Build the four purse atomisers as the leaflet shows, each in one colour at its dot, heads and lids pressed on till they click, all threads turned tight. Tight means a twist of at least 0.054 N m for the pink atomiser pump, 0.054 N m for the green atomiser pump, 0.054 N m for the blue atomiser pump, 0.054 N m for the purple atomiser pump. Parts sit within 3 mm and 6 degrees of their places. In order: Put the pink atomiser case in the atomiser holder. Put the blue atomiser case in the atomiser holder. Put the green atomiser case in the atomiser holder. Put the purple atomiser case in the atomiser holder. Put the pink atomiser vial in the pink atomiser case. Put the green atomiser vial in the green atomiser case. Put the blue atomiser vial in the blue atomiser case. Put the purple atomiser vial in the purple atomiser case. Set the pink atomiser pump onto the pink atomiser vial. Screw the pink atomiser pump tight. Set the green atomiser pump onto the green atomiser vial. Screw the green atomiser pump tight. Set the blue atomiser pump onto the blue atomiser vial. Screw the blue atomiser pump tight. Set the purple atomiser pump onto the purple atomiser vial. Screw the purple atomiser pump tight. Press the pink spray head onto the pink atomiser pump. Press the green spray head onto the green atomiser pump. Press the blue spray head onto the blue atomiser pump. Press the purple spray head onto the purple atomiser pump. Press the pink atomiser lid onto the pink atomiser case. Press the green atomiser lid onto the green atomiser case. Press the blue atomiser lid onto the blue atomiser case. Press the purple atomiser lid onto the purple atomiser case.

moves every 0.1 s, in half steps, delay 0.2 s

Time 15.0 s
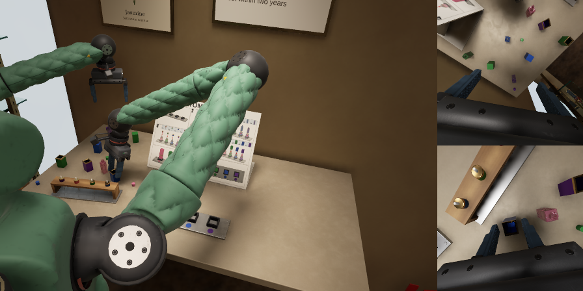C533 R411688482482597483431500572045e524570455 L398637537500600500401500484110e303611458

hold
hold
R499498497500500500469
hold
hold
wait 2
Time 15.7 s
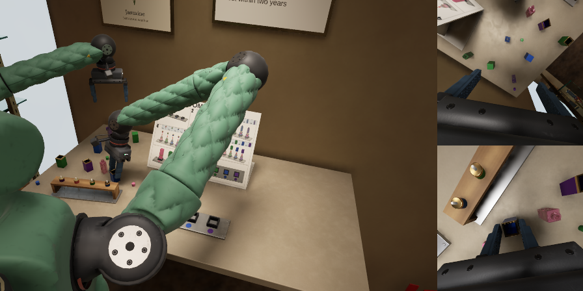C533 R411688482482597483431500572025e524570456 L398637537500600500401500484110e303611458

hold
R498486499
R499466497e507506499
R507444490500498500500e520498486
R522424482500496500500e536490471
R545424468500492500500
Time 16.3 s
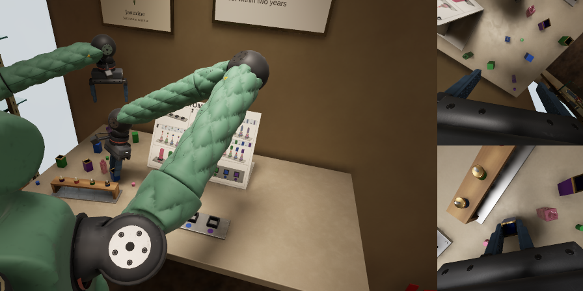C533 R411684481482597483431500572025e526568453 L398637537500600500401500484110e303611458

R566444457500486500500
R581466449498482499500
R588484443498482499500
R588494443499482497500e585538446
R588498443499482497500
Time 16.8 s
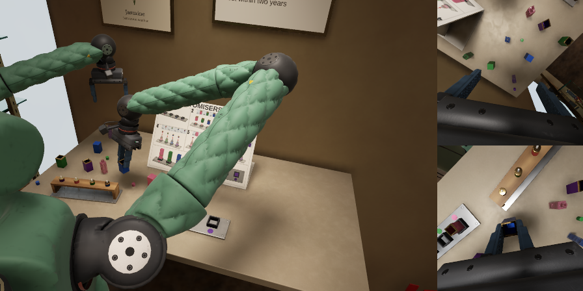C533 R431669470484597481422499562025e548568436 L398637537500600500401500484110e303611458

R591500442499482497500
R589498441500482500500
R592498440500480500500e582570424
R592498440499480497500e578578423
R591500442499482497500e574586418
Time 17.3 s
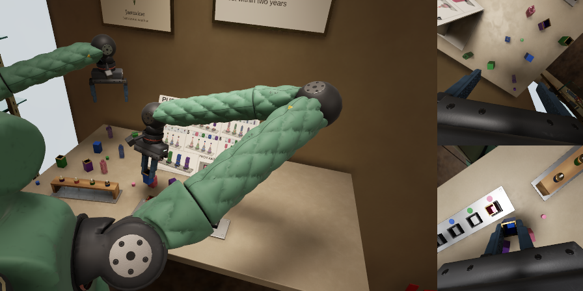C533 R455669454487597479412499548025e573582414 L398637537500600500401500484110e303611458

R588500443499482497500e569596414
R582502447499484497500e562608415
R578510449499484497500
R569520456498486499500
R553530466498488499500
